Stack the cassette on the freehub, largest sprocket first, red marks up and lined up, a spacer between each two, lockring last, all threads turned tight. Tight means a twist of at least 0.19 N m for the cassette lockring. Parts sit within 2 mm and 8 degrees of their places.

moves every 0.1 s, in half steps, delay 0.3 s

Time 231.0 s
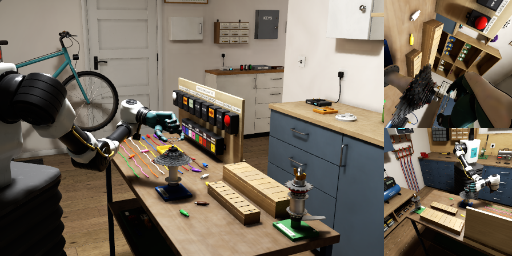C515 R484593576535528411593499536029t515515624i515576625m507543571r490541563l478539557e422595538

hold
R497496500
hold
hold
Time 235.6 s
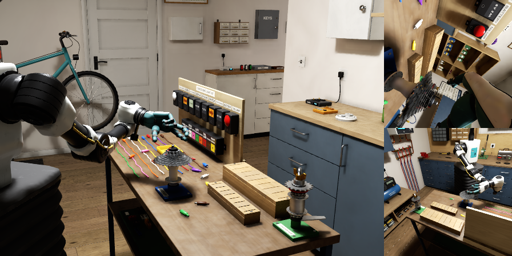C515 R481594582535526410593500536094t515491624i524600626m506601625r490540566l479539560e421589542

R497480497t500505500i500489500m500489500
Rt500505500i500496500m500495500
Rt500504500i500496500m500497500
Rt500504500
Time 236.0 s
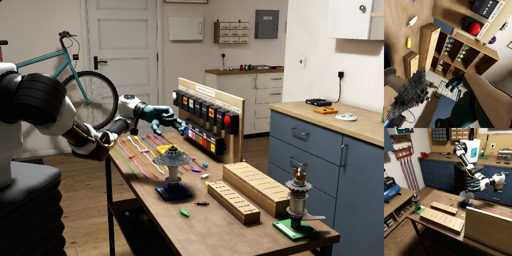C515 R481588582535526410593500536063t515507624i523586625m506585625r490540566l479539560e421588543

R496496498t500501500i500499500
Rt500502500i500499500 B501501499
Ri500499500m500499500r500500499l500500499 B503505495
R497496500t500500499i501500500m501500500r500500501l500500499 B506511489
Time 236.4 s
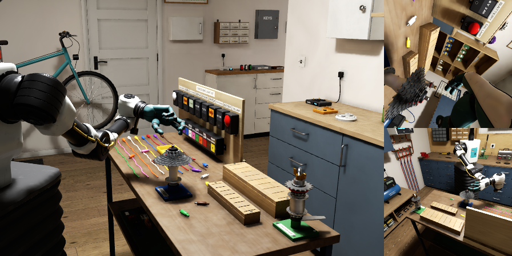C515 R481588582535526410593500536054t515512625i523581625m506580625r490540566l479539560e421588543

Rt500501500i500499500r500500501l500500501 B509518483
Rm500501500l500500501 B512524477
B515529471
B518535466
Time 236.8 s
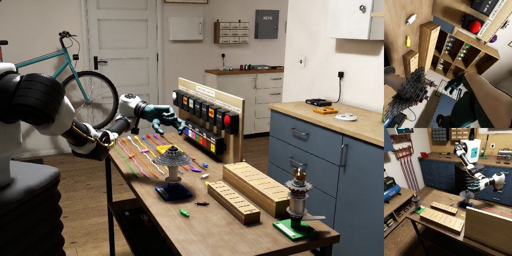C515 R481588582533526409594500535052t515513624i524581625m506580625r490540565l479539559e420588544

B521540461
B524544457
B527547453
B529551449
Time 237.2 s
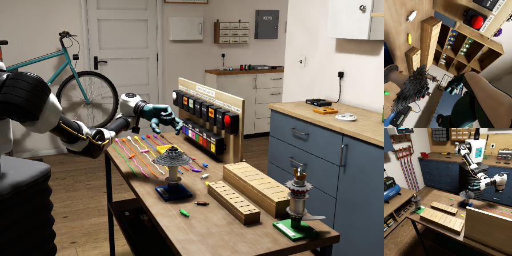C515 R478588582525526407597500526051t515514624i524580626m506581625r490540567l479539560e415588549

B531555444
B532557443
B534560440
B536562438
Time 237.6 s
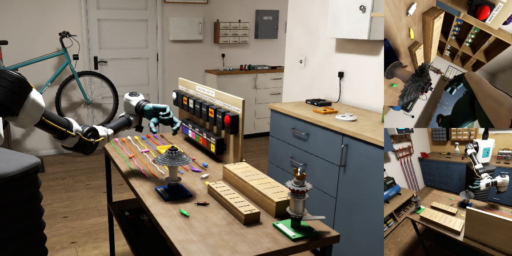C515 R475588582511526404599500511051t515514624i524580626m506581625r490540567l479539560e408588559

B536563437
B537565435
B537564436
B537564436
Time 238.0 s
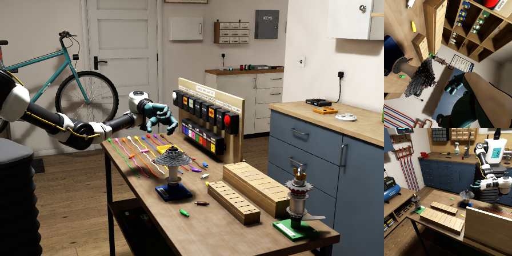C515 R471588583496526403600500496051t515514624i524580626m506581625r490540567l479539560e401588572

B536563437
B536562437
Rt500499500 B534559440
B533558442
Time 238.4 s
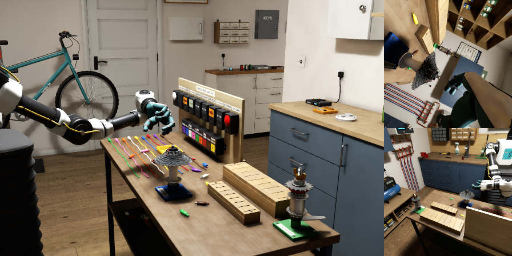C515 R467588586477526406597500477051t515514624i524580626m506581625r490540567l479539560e396588588

B530554447
B529552449
B526548452
B523543457
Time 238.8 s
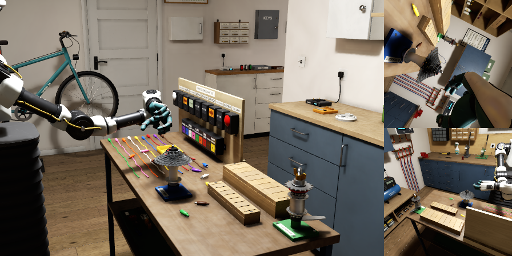C515 R464588588461525412591500459052t515513624i524580626m506581625r490540567l479539560e395588603

B521538463
B518533468
B515527473
B512522477
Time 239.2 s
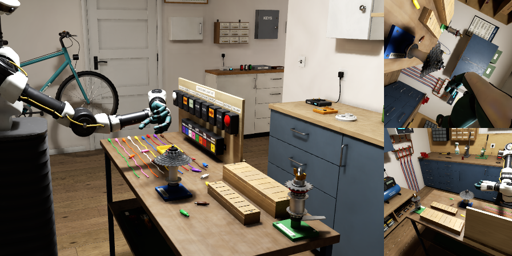C515 R462588591448525418585500447052t515513624i524580626m506581625r490540567l479539560e395588615

B508516484
B505511489
hold
hold
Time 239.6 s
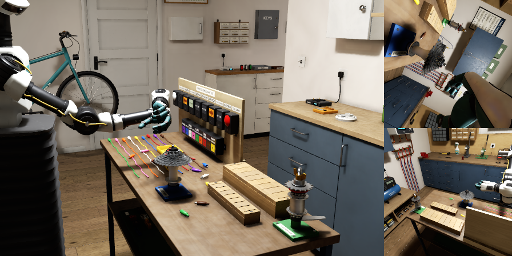C515 R461588592441525423579500439052t515513624i524580626m506581625r490540567l479539560e396588622

hold
hold
hold
hold
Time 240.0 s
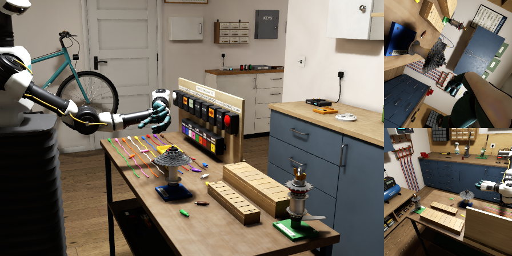C515 R460588592440526424579500438052t515513624i524580626m506581625r490540567l479539560e396588624

hold
hold
hold
R500504500507498505500
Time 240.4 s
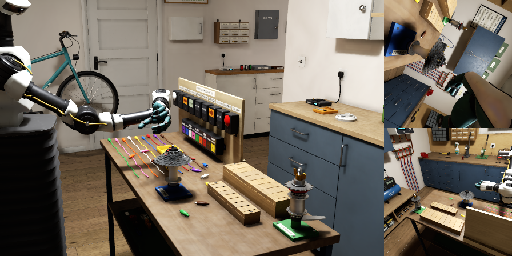C515 R460588592440526424579500438052t515513624i524580626m506581625r490540567l479539560e397588624

R504512502513494510500
R509518508521486514500
R511520514527480514500
R510518522530478512500
